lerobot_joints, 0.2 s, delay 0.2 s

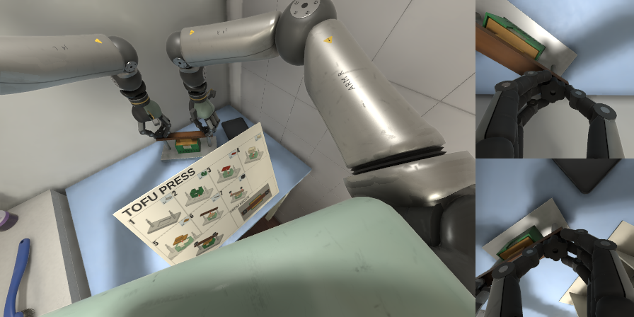R joints 108 6 -118 70 -72 25 -75, 619 -49 132, 0 0 -100, -65 -76 0, 28, tips 0 -23 144, 23 17 145, 0 23 147, -23 16 145. L joints 111 10 -129 66 -65 33 74, 659 137 131, 0 0 -100, -30 95 0, 28, tips 0 21 144, 23 -14 144, 0 -25 147, -23 -14 144. Torso joints 774. Base. Camera 125 -21 609, 54 -18 -82, -32 -95 0
{"right_j1.pos": 108.3, "right_j2.pos": 6.1, "right_j3.pos": -117.8, "right_j4.pos": 70.3, "right_j5.pos": -71.7, "right_j6.pos": 25.3, "right_j7.pos": -75.3, "right_grip.pos": 22, "right_thumb_x.pos": 0.0, "right_thumb_y.pos": -22.8, "right_thumb_z.pos": 144.3, "right_index_x.pos": 23.0, "right_index_y.pos": 17.4, "right_index_z.pos": 145.3, "right_middle_x.pos": 0.0, "right_middle_y.pos": 23.2, "right_middle_z.pos": 146.9, "right_ring_x.pos": -23.0, "right_ring_y.pos": 16.2, "right_ring_z.pos": 144.9, "left_j1.pos": 111.2, "left_j2.pos": 10.1, "left_j3.pos": -129.4, "left_j4.pos": 66.3, "left_j5.pos": -64.9, "left_j6.pos": 32.6, "left_j7.pos": 73.9, "left_grip.pos": 22, "left_thumb_x.pos": 0.0, "left_thumb_y.pos": 20.7, "left_thumb_z.pos": 143.9, "left_index_x.pos": 23.0, "left_index_y.pos": -13.8, "left_index_z.pos": 144.3, "left_middle_x.pos": 0.0, "left_middle_y.pos": -24.7, "left_middle_z.pos": 146.7, "left_ring_x.pos": -23.0, "left_ring_y.pos": -13.8, "left_ring_z.pos": 144.4, "t1.pos": 773.5, "forward.pos": 0.0, "left.pos": 0.0, "turn_left.pos": 0.0}

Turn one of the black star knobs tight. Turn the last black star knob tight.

{"right_j1.pos": 107.9, "right_j2.pos": 6.5, "right_j3.pos": -116.7, "right_j4.pos": 70.4, "right_j5.pos": -72.9, "right_j6.pos": 24.6, "right_j7.pos": -26.5, "right_grip.pos": 10, "right_thumb_x.pos": 0.0, "right_thumb_y.pos": -13.5, "right_thumb_z.pos": 142.3, "right_index_x.pos": 23.0, "right_index_y.pos": 16.4, "right_index_z.pos": 145.8, "right_middle_x.pos": 0.0, "right_middle_y.pos": 13.3, "right_middle_z.pos": 144.9, "right_ring_x.pos": -23.0, "right_ring_y.pos": 14.7, "right_ring_z.pos": 145.4, "left_j1.pos": 111.1, "left_j2.pos": 10.3, "left_j3.pos": -128.6, "left_j4.pos": 66.4, "left_j5.pos": -65.4, "left_j6.pos": 32.2, "left_j7.pos": 24.0, "left_grip.pos": 11, "left_thumb_x.pos": 0.0, "left_thumb_y.pos": 19.6, "left_thumb_z.pos": 144.3, "left_index_x.pos": 23.0, "left_index_y.pos": -19.7, "left_index_z.pos": 145.9, "left_middle_x.pos": 0.0, "left_middle_y.pos": -18.7, "left_middle_z.pos": 145.8, "left_ring_x.pos": -23.0, "left_ring_y.pos": -19.4, "left_ring_z.pos": 145.7, "t1.pos": 772.5, "forward.pos": -0.1, "left.pos": -0.1, "turn_left.pos": 0.0}
